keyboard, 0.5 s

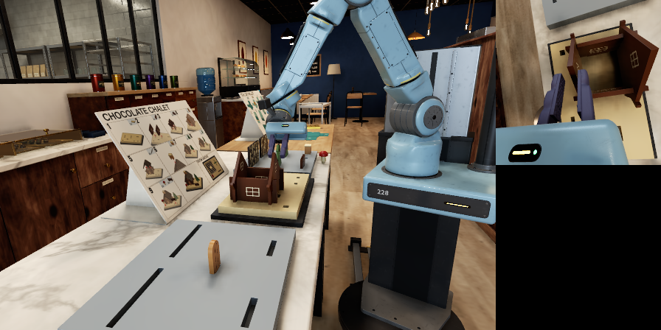R 57 172 731, -22 67 -71, -95 0 30, 19. Base. Camera 1132, -1 27 96, 100 5 0

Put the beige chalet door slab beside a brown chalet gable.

> a7 r71 s28 i3 e15 l2 z34
